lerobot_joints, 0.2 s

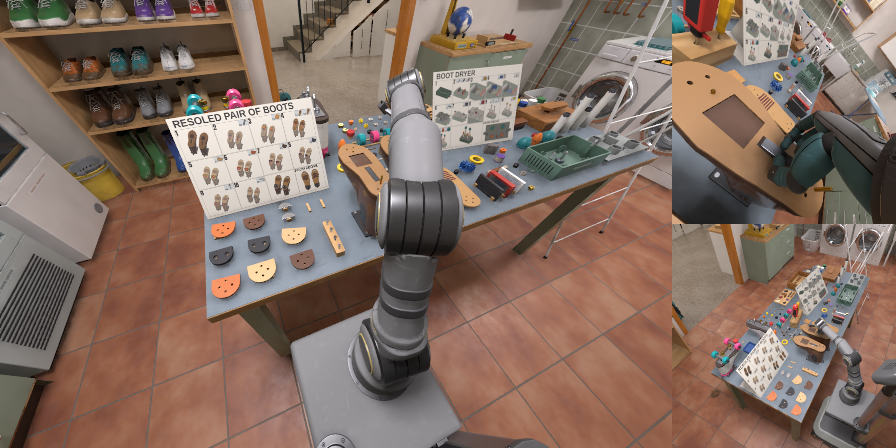R joints 7 12 -24 81 -25 72 67, 427 -272 189, 4 6 -100, -2 -100 -6, 4, tips 15 27 91, 16 49 92, 5 38 54. Torso joints 384. Base. Head -22 50. Camera 11 130 552, 60 -24 -77, -37 -93 0
{"j1.pos": 6.5, "j2.pos": 11.5, "j3.pos": -24.2, "j4.pos": 80.8, "j5.pos": -24.7, "j6.pos": 71.8, "j7.pos": 66.7, "grip.pos": 5, "thumb_x.pos": 14.6, "thumb_y.pos": 26.7, "thumb_z.pos": 90.5, "index_x.pos": 15.7, "index_y.pos": 49.0, "index_z.pos": 91.7, "middle_x.pos": 5.4, "middle_y.pos": 37.8, "middle_z.pos": 54.2, "t1.pos": 384.4, "forward.pos": 0.0, "left.pos": 0.0, "turn_left.pos": 0.0, "pan.pos": -21.9, "tilt.pos": 50.0}

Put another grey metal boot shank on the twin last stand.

{"j1.pos": 6.8, "j2.pos": 11.4, "j3.pos": -24.3, "j4.pos": 81.8, "j5.pos": -24.8, "j6.pos": 70.8, "j7.pos": 66.8, "grip.pos": 0, "thumb_x.pos": 15.1, "thumb_y.pos": 30.3, "thumb_z.pos": 89.1, "index_x.pos": 16.2, "index_y.pos": 45.5, "index_z.pos": 90.1, "middle_x.pos": 5.5, "middle_y.pos": 37.9, "middle_z.pos": 54.1, "t1.pos": 384.4, "forward.pos": -0.1, "left.pos": 0.1, "turn_left.pos": 0.0, "pan.pos": -21.9, "tilt.pos": 49.9}
